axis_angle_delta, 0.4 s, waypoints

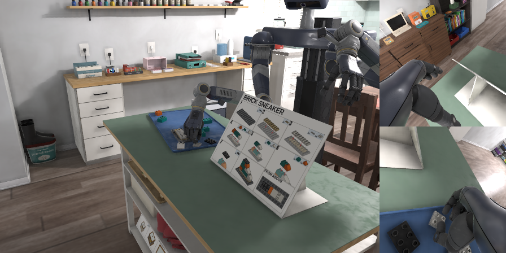R 583 -131 22, -1 0 -100, 85 53 0, 7, tips 18 31 106, 18 63 108, 7 43 74, -10 40 66, -22 39 60. L 440 369 316, 34 -17 -93, -56 -83 -5, 96, tips 15 12 123, 21 -106 124, 4 -106 125, -13 -107 122, -28 -104 102. Base. Camera 1365 814 569, -58 -73 -36, -79 62 -1

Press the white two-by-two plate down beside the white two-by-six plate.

right position: 0.1 0.0 -1.0; rotation: -0.74 -0.67 0.00 0.5; gripper: 1.9; thumb: -0.1 -0.8 0.0; index: -0.1 0.8 0.0; middle: 0.0 0.0 0.0; ring: 0.0 0.0 0.0; little: 0.0 0.0 0.0
left position: 0.0 0.0 0.0
base: 0.0 0.0 0.0
